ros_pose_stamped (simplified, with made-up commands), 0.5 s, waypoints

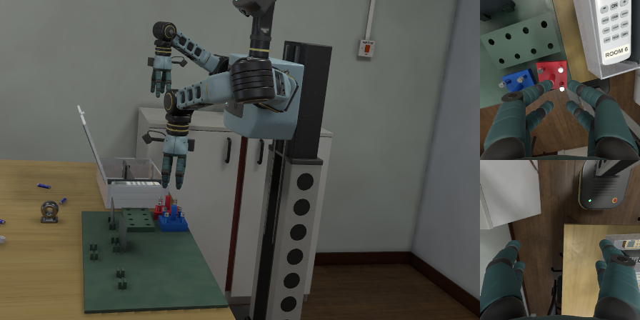R 272 -419 272, 0 0 -100, 0 100 0, 112, tips 19 -66 131, 19 66 131, -19 66 131, -19 -66 131. L 324 188 105, 0 -2 -100, -30 -95 1, 20, tips 19 18 131, 19 -18 131, -19 -18 131, -19 18 131. Base. Camera 623 1634 525, -31 -92 -23, -95 29 10
right_pose: {position: {x: 0.2718, y: -0.4188, z: 0.2723}, orientation: {x: 0.000, y: -1.000, z: -0.001, w: 0.001}}
right_gripper: {position: 0.1117}
right_thumb: {thumb_x: 0.0186, thumb_y: -0.0659, thumb_z: 0.1311}
right_index: {index_x: 0.0186, index_y: 0.0657, index_z: 0.1312}
right_middle: {middle_x: -0.0186, middle_y: 0.0657, middle_z: 0.1312}
right_ring: {ring_x: -0.0186, ring_y: -0.0657, ring_z: 0.1312}
left_pose: {position: {x: 0.3238, y: 0.1881, z: 0.1048}, orientation: {x: 0.989, y: -0.150, z: 0.004, w: 0.008}}
left_gripper: {position: 0.0202}
left_thumb: {thumb_x: 0.0185, thumb_y: 0.0181, thumb_z: 0.1309}
left_index: {index_x: 0.0186, index_y: -0.0183, index_z: 0.1311}
left_middle: {middle_x: -0.0186, middle_y: -0.0181, middle_z: 0.1305}
left_ring: {ring_x: -0.0186, ring_y: 0.0178, ring_z: 0.1313}
base: {forward: 0.0000, left: 0.0000, turn_left: 0.000}

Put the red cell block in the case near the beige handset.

right_pose: {position: {x: 0.2721, y: -0.4193, z: 0.2720}, orientation: {x: 0.000, y: -1.000, z: 0.000, w: 0.001}}
right_thumb: {thumb_x: 0.0186, thumb_y: -0.0658, thumb_z: 0.1312}
left_pose: {position: {x: 0.3178, y: 0.2063, z: 0.0933}, orientation: {x: 0.993, y: -0.115, z: 0.000, w: 0.002}}
left_gripper: {position: 0.0205}
left_thumb: {thumb_x: 0.0185, thumb_y: 0.0180, thumb_z: 0.1309}
left_index: {index_x: 0.0186, index_y: -0.0188, index_z: 0.1303}
left_middle: {middle_x: -0.0186, middle_y: -0.0187, middle_z: 0.1305}
left_ring: {ring_x: -0.0186, ring_y: 0.0177, ring_z: 0.1313}
base: {forward: 0.0000, left: 0.0001, turn_left: 0.000}
